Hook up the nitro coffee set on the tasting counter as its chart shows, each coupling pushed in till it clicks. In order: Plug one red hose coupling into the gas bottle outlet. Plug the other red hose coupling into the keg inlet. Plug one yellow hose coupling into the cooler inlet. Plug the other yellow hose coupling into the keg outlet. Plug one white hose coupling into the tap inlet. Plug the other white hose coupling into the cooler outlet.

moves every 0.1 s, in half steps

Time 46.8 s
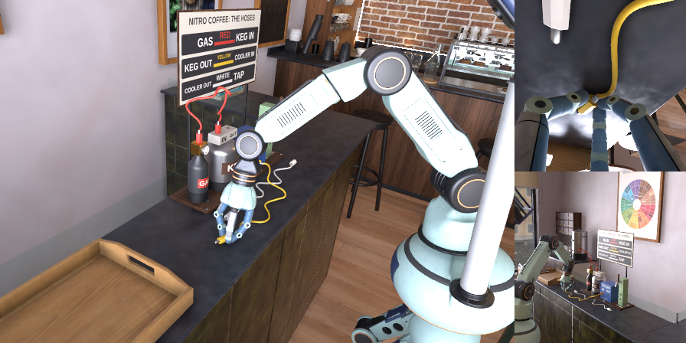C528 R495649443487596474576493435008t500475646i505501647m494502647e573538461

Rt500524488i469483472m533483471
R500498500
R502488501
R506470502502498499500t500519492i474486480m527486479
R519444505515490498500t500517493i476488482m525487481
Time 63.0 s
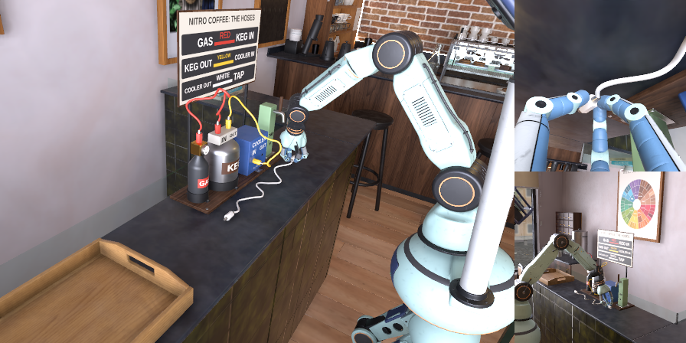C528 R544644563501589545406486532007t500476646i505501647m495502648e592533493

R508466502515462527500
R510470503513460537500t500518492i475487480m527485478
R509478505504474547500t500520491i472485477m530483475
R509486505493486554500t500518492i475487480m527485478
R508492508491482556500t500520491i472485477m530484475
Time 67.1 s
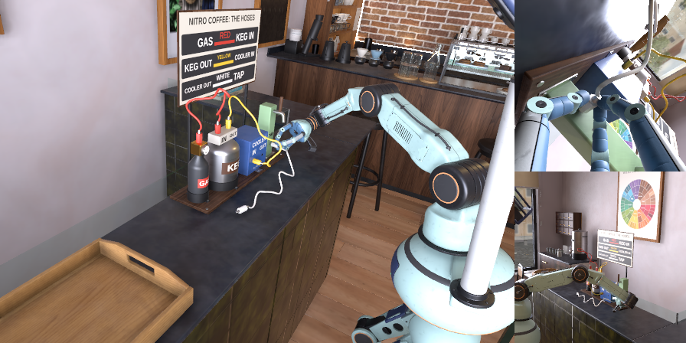C528 R532635573425530441495408460007t500476646i505501647m495502648e604577538

R483500508
R481500507
R481502509
R479502509
hold
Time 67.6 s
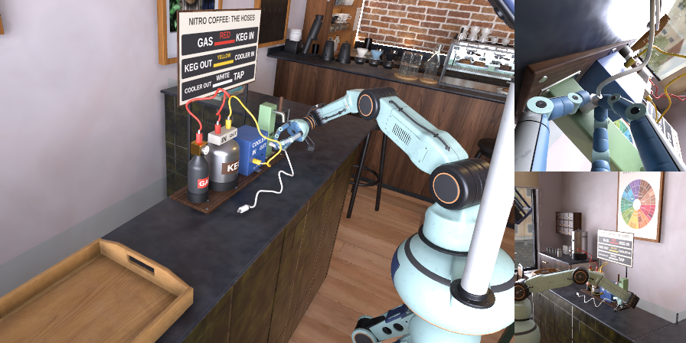C528 R530635575426530440495408461007t500476645i506502647m496503648e603580539

hold
R491500504
R496500499
R501500498
R503500497
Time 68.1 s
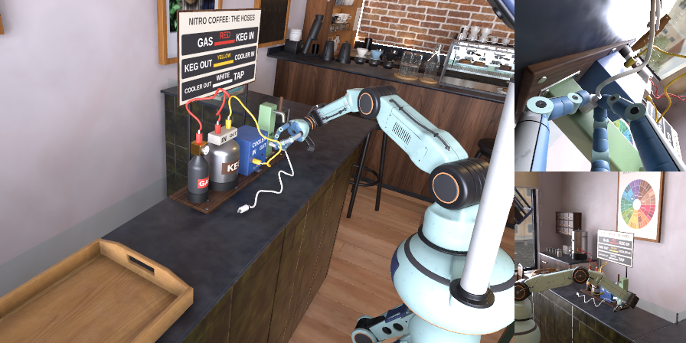C528 R531635574425530441495408460007t500476645i505501647m496503648e604578538

hold
Rt500521490i470485475m530483473
Rt500519491i473486478m528484476
Rt500518492i474487480m527485478
Rt500500499i489495492m512493491
Rt500486500i503504500m495503500
R502500499t500487499
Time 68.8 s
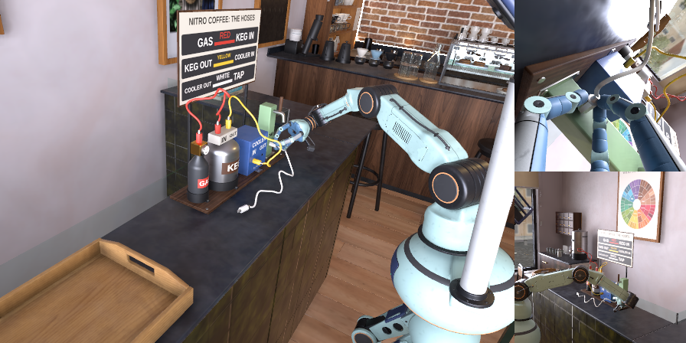C528 R531635574425530441495409460011t500472645i506501647m494503648e604578538

Rt500487499i503504500m498502499
Rt500498501
Rt500503501
Rt500505501
Rt500503501
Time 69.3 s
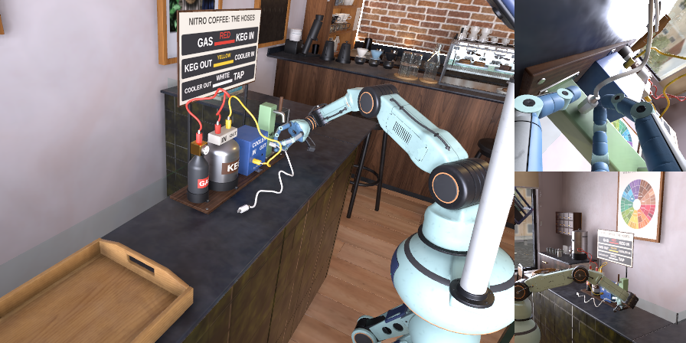C528 R531635574425530441495409460020t500465646i509505647m492504647e604577538

hold
hold
hold
R507496506
R517490513
R532482525
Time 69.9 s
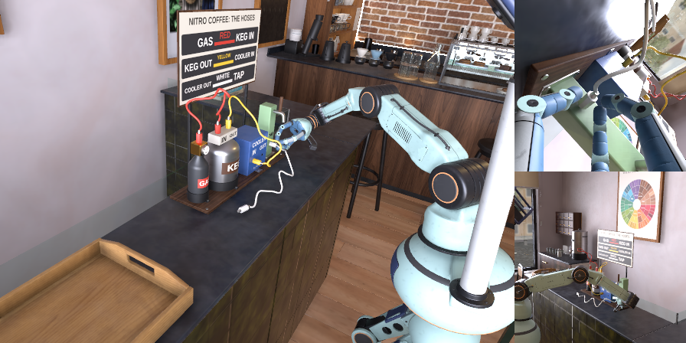C528 R534634576425530441495408460020t500466647i509505647m492504647e605577539

R545476533504498499500
R548472523516492496500
R544466506529486491500
R541450472543480487500
R541438443550476485500
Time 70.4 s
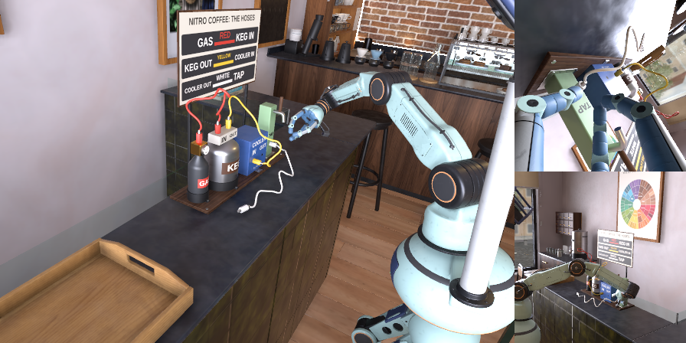C528 R546624576435550443495422437020t500466647i509505647m492504647e610566536

R541430420550474483500
R541428410546472482500
R537430404542470482500
R533432401538470483500
R526436397535468485500
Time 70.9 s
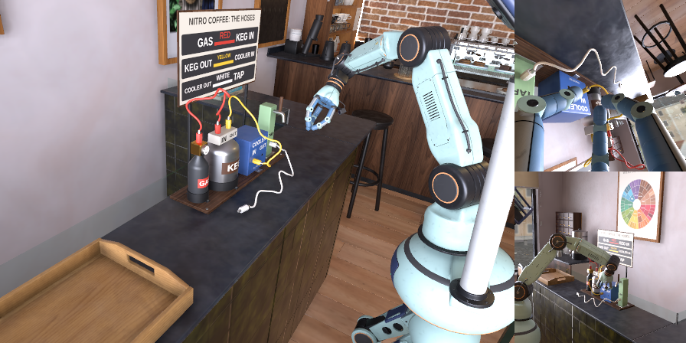C528 R557606551458579456505454411020t500466647i509505647m492504647e613529506

R521442394533468484500
R510450389531466484500
R501458384529462485500
R484474384524460488500
R465492385521458491500
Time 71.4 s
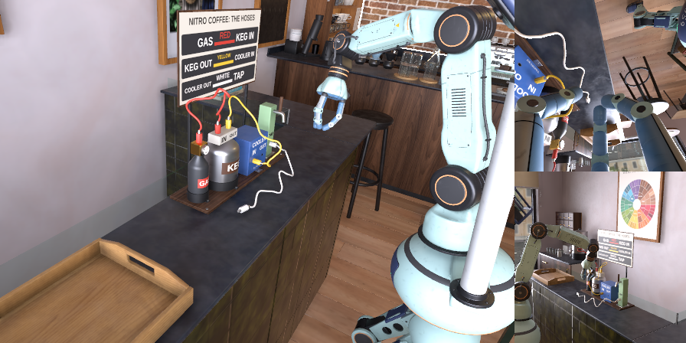C528 R557596520481594470533478408020t500466647i509505647m492504647e619514475

R446514396516458496500
R434532409509462498500
R424550423505464504500
R417562438500468508500
R416568450497472510500
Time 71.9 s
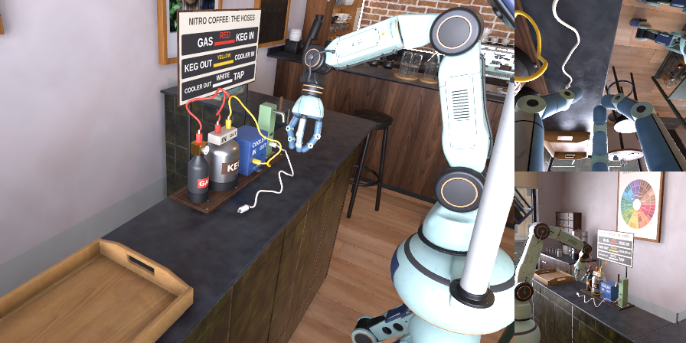C528 R538608499489595472562485423020t500466647i509505647m492504647e614515472

R414576458496474514500
R414580464493476517500
R417582471491478516500
R423580479491482518500
R432576482491484518500
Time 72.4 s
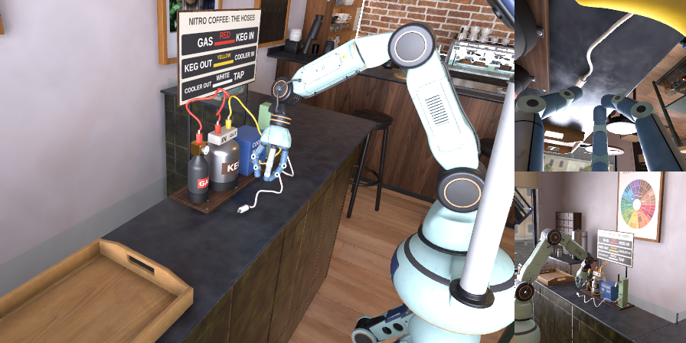C528 R516629490484592464579490440020t500466647i509505647m492505647e594526479

R450566486494490515500
R465554492497496510500
R478540496498498506500
R490526499
R498512501
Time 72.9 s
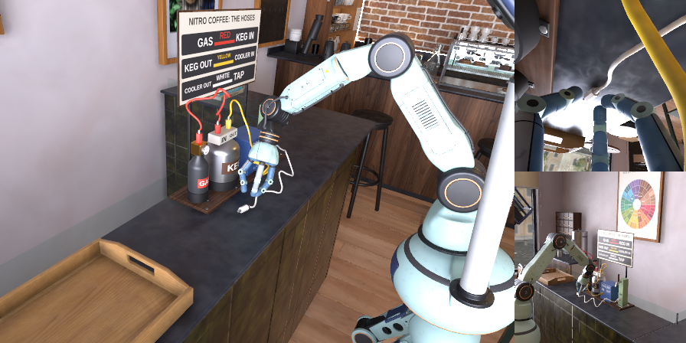C528 R509640488481590461582494444020t500466647i509505647m492505647e585533483

hold
R500502500
hold
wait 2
R496502491500502500500
R493504479501504498500
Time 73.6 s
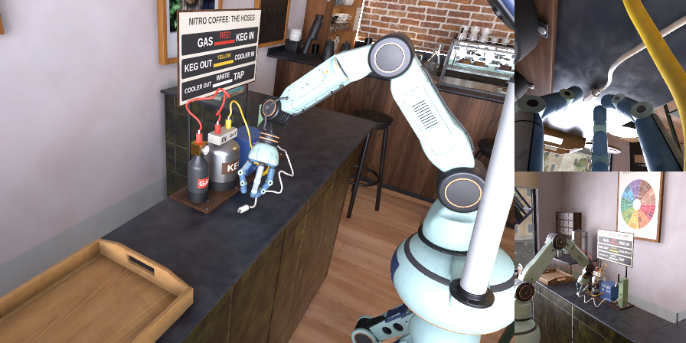C528 R508641488480590461582494443020t500466647i509505647m492505647e584533482

R491514471501506496500
R491524466503506497500
R492530475502504499500
R494530484501504498500
R498524493500502500500
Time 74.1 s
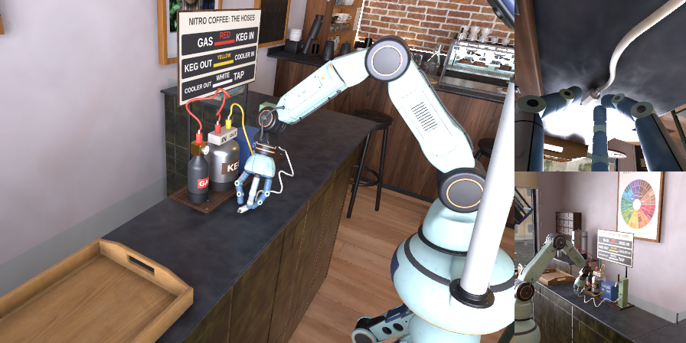C528 R506647481481591464579492439020t500466647i509505647m492505647e581535480

R499516498
hold
hold
Rt500505500i496498500m505498500
hold
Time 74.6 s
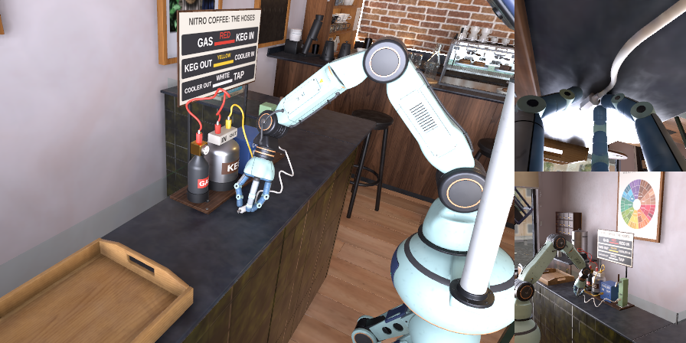C528 R506649481480591464579494439018t500467647i508505647m492504647e580536480

R501504498t500505500i496497500m504498500
Rt500505500i496498499
Rt500505500
Rt500505500
Rt500509497i487493492m514493491
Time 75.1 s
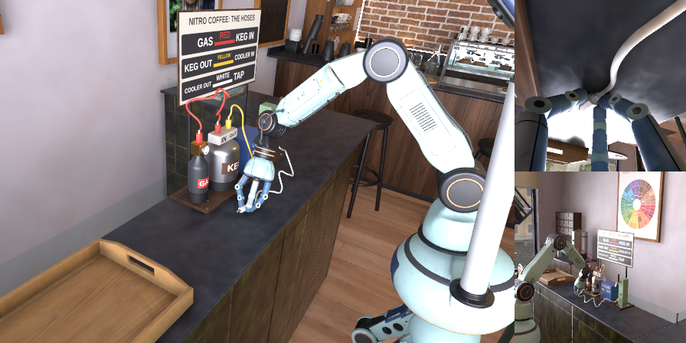C528 R506649481480591464579494439012t500473647i506504648m493503648e580536480

Rt500518492i476486482m525486481
Rt500525487i469482471m533482470
Ri469483472m532483471
Rt500524488i469483472m532483471
hold
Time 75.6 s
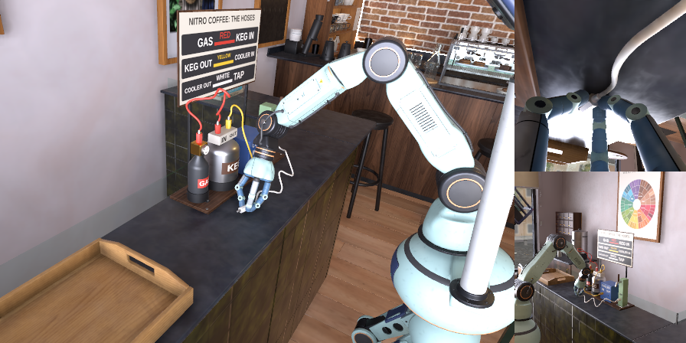C528 R506649481480591464579493439008t500475646i505502647m495502647e580536480

R502500501
R506488500
R515476500500504500500t500521490i471484476m530484475
R541464501498516499500t500516493i477487482m525487481
R574456504498528499500
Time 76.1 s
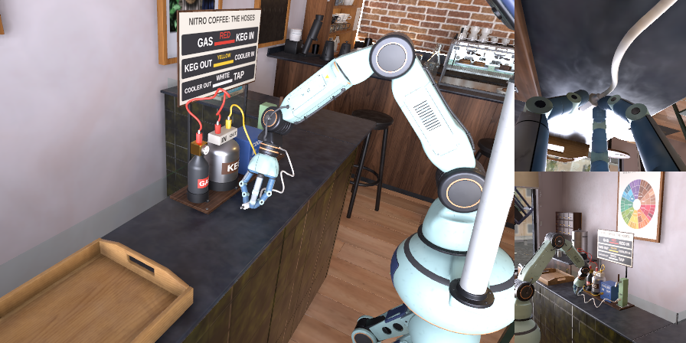C528 R510644481478591465576493435008t500475646i505502647m495502647e585531479

R601460509498536499500
R618466516497542497500t500518492i475486480m526486479
R621474529495548496500t500520491i472485477m529485476
R616480544495552496500t500523489i470483474m531483473
R595488570497556497500t500524488i469483472m533483471
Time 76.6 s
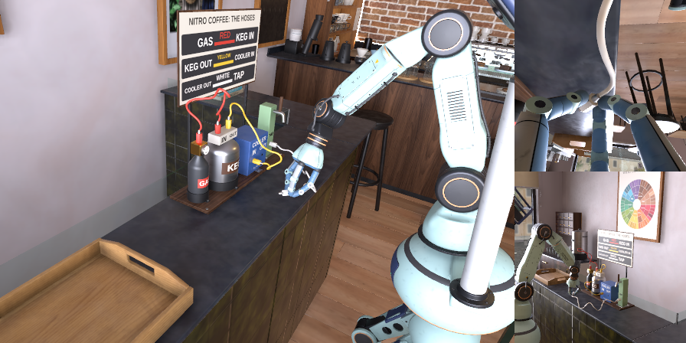C528 R541636487466590473542490410008t500475646i505502647m495501647e612516473

R568494593497562497500
R530498612495560496500m532483471
R495502623497554497500
R468506626497550497500
R453506620499544498500
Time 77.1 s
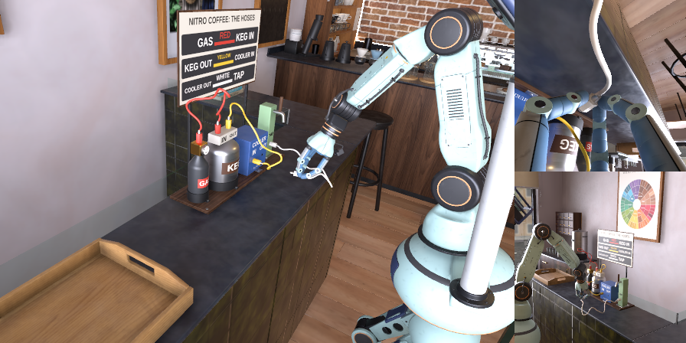C528 R547635517457590490491485402008t500475646i505502647m495501647e613517478

R445506609499538498500
R446504593501532498500
R450504576500526500500
R458502557500518500500
R469502539502510501500
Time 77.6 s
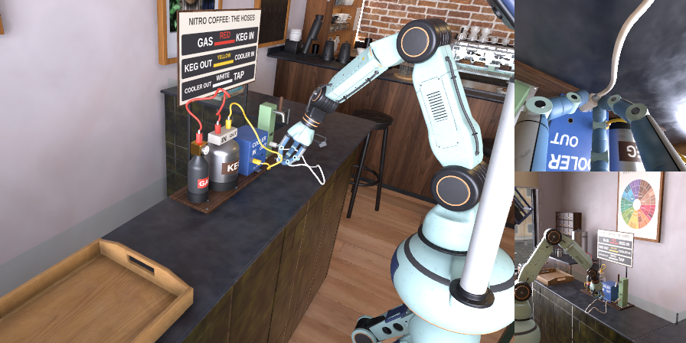C528 R534636540457590500465483408008t500475646i505502647m495501647e604524490

R480502521t500521490i471484476m530484475
R489500509t500519492i474486479m527486478
Rt500516493i476487482m525487481
hold
hold
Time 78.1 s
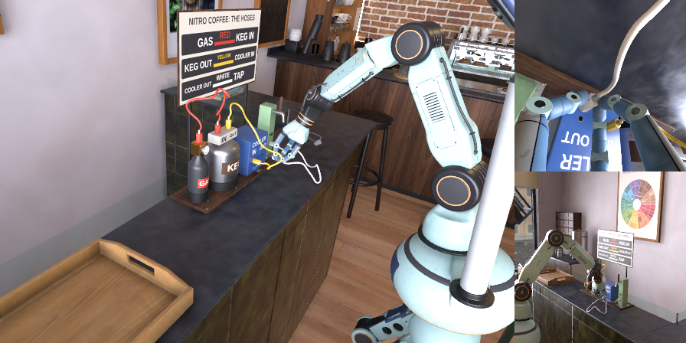C528 R531636543457590501464484408008t500475646i505502647m495501647e602526492

R495500496
R489498495
R483498493501502502500
R477498494
R478498496
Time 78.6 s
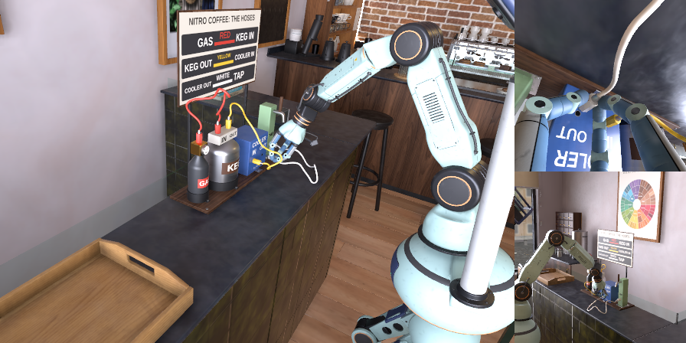C528 R526636542456590503463484408008t500475646i505502647m495501647e601526491

R483498502
R488498507
R488500507
R488500507
R488500507
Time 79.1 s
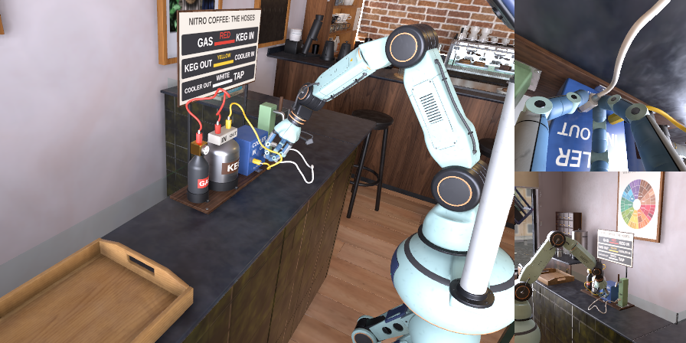C528 R523636544456590502463484408008t500475646i505502647m495502647e599528492

R493500504
R495500503t500519492i473485479m527486478
Rt500522490i471484475m530484475
Rt500524488i468483471m532483471
R495500503
R490500506
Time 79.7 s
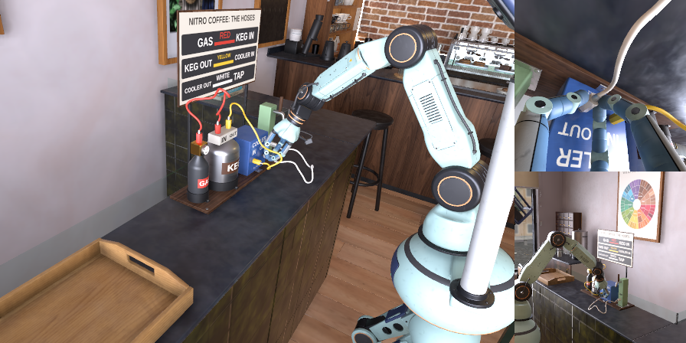C528 R523636544456590502463484409008t500475645i505502647m495501647e598528493

R485500508
R483500510
R483500510t500523489
R480500511
R480500511
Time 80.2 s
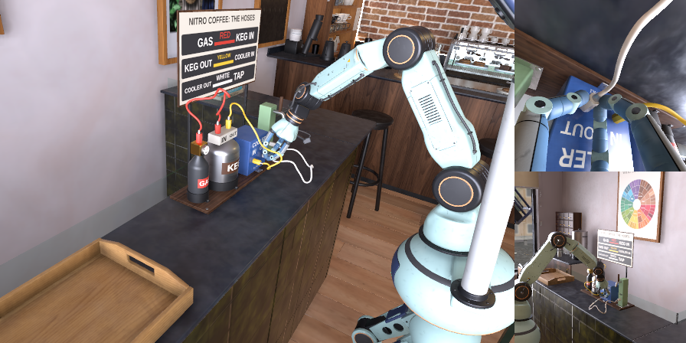C528 R521636545456590502463484409008t500475645i506503647m496502647e597530494

R483502508
hold
R493502504
R498502501
R501500498
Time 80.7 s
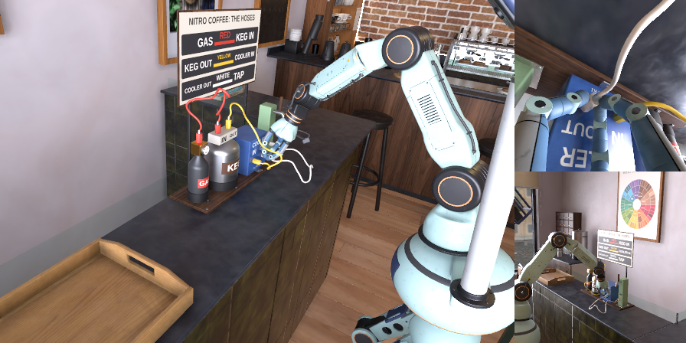C528 R520636545456590502463484409008t500475645i506503647m496502647e597529493

R503500497
R503500497
Rt500518492i474486479m526486479
Rt500519492i473486479m527486478
Rt500521490i471484475m530484474
Rt500504497i485492489m516492488
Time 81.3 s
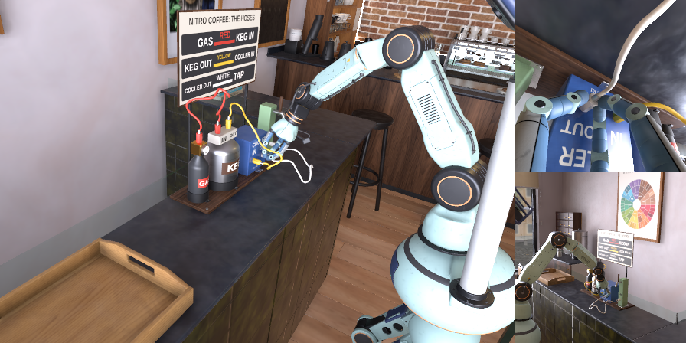C528 R521636545455590503463484408008t500475646i505502647m495501647e598529493

Rt500486500i503503500m496504500
Rt500487499
Rt500486499m497504500
R502500501t500498500
Rt500504502
